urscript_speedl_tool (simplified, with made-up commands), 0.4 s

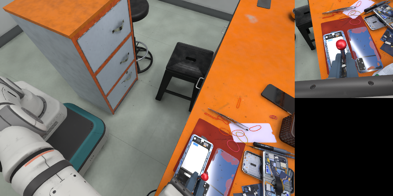R 122 435 -2, 51 66 55, 74 0 -67, 8. Camera 516, -1 88 47, 100 1 0

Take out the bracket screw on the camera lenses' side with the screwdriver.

speedl(in_tool([0.011, 0.000, -0.011, 0.00, 0.00, 0.00]), a=5)
rq_move(255)
